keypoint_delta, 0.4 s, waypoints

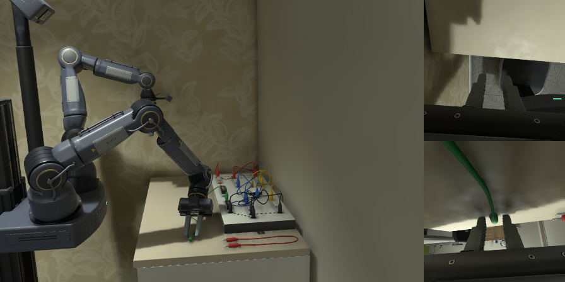R -83 552 1225, -13 64 -76, 99 0 -17, 25. L -271 303 1711, 1 100 0, 9 0 -100, 25. Base. Camera 1371, -1 20 98, 100 3 0

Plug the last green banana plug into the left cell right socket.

R499504501526501495477501504 L500500500
